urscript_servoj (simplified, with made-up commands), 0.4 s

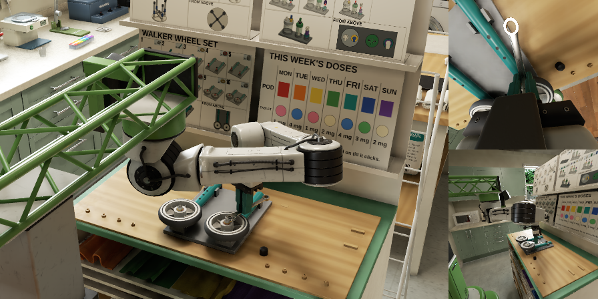R joints 77 97 -103 127 -92 76 -110, 635 -92 99, -1 0 -100, -36 -93 0, 13. Torso joints 429. Base. Camera -693 -661 1059, 80 38 -47, 43 -90 1
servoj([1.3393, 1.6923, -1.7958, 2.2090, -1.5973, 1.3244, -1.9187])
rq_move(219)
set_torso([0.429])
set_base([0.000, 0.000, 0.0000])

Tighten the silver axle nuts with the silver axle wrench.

servoj([1.3531, 1.6957, -1.7964, 2.2355, -1.6016, 1.3226, -1.9058])
rq_move(255)
set_base([0.000, 0.000, 0.0001])
